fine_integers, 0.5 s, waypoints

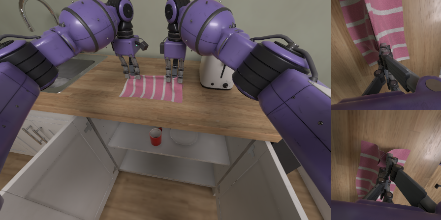R 734 63 987, 0 0 -100, -100 1 0, 0. L 736 262 986, 0 0 -100, -100 1 0, 0. Camera 206 14 1283, 72 12 -68, 17 -99 0
73354,6306,98708,22141,-22274,-43,0,73561,26199,98644,22116,-22306,1,0

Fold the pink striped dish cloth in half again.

74059,6233,103654,22259,-22408,238,0,74190,26212,103664,22230,-22434,205,0
